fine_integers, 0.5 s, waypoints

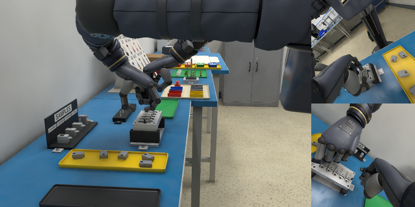R 515 -104 104, 13 8 -99, 93 33 15, 0, tips 21 44 80, 17 48 125, 6 43 74, -10 40 66, -22 39 60. L 485 25 87, 0 2 -100, 89 45 1, 11, tips 18 -29 107, 17 -65 108, 6 -44 73, -10 -41 64, -21 -39 59. Base. Camera 73 739 331, 44 -86 -26, -89 -45 -1
51473,-10422,10408,17746,25145,2191,0,2088,4385,8028,1716,4795,12458,617,4329,7417,-1018,4027,6583,-2206,3866,5992,48461,2516,8740,-16442,-26673,-352,1073,1791,-2865,10660,1747,-6504,10787,642,-4373,7342,-989,-4089,6422,-2135,-3865,5876,0,0,0

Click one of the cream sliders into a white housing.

50924,-7300,8366,17673,25036,2526,18,2084,4377,7996,1691,4755,12492,617,4329,7407,-1010,3999,6584,-2195,3868,5982,52255,9881,8985,-3775,-31180,-161,1060,1794,-2872,10695,1741,-6464,10783,641,-4415,7312,-987,-4070,6605,-2076,-3861,5942,-2,0,3
